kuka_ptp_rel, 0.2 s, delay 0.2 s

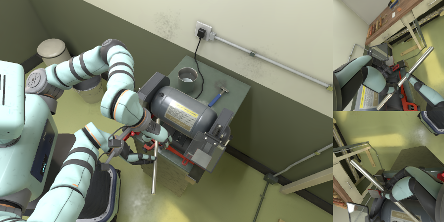R joints 145 46 -104 125 100 -92 -35, 504 -55 210, 99 -11 -5, -5 1 -100, 6, tips 11 31 104, 14 50 104, 2 50 104. L joints 123 38 -62 89 124 -119 109, 512 -26 267, -10 2 -100, -98 16 10, 28, tips 12 -19 105, 18 -60 106, 3 -60 105. Torso joints 164. Camera 520 -259 842, 4 52 -85, 100 -3 3

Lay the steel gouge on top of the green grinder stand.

R: PTP_REL {A1 0.45, A2 -0.27, A3 0.12, A4 -0.19, A5 0.58, A6 -0.22, A7 0.36}
R: GRIP(0.0)
L: GRIP(28.2)
